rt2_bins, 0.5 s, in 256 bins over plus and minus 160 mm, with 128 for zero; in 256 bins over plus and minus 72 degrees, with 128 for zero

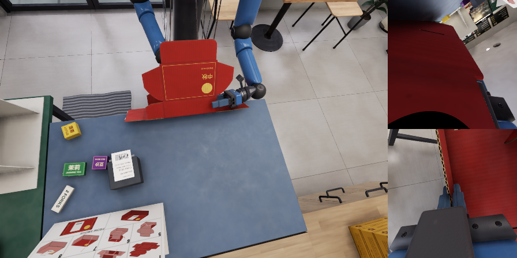R 376 -97 -10, 68 38 -63, 68 -2 73, 7. L 482 6 114, 8 -99 -9, 72 -1 70, 51. Base. Camera 821 -233 843, -29 17 -94, 19 98 11

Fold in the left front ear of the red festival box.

0 128 128 128 128 128 128 254 104 186 109 132 128 132 205 128 128 128
